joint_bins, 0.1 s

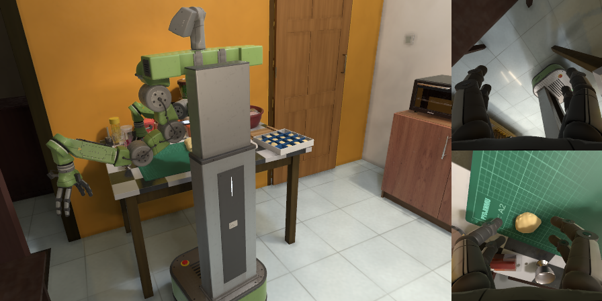R joints -33 46 21 25 143 113 -22, 580 132 52, 0 0 -100, -95 -31 0, 79, tips 18 -48 147, 18 48 146, -18 48 147, -18 -48 147. L joints 87 -19 71 64 69 -159 116, 103 588 92, 0 0 -100, 69 -72 0, 126, tips 18 74 147, 18 -74 147, -18 -74 147, -18 74 147. Torso joints 647. Base. Camera -1162 665 754, 77 -50 -39, -56 -83 -4

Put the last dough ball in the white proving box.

128 129 124 128 131 121 125 119 128 128 128 128 126 128 128 126 128 128 130 128 128 128 128 128 128 128 128 255 128 128 128 128 128 128 128 128 128 128 128 128 128 128 128 128
